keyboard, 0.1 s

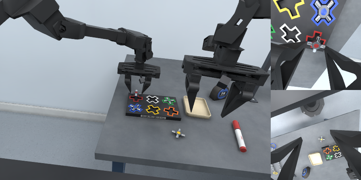R 177 220 301, -4 100 -6, -99 -3 13, 66. L 37 358 576, 0 99 14, -100 -1 6, 41. Camera 410, 5 53 85, 100 -9 0

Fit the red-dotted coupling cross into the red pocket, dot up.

L> f3 x5
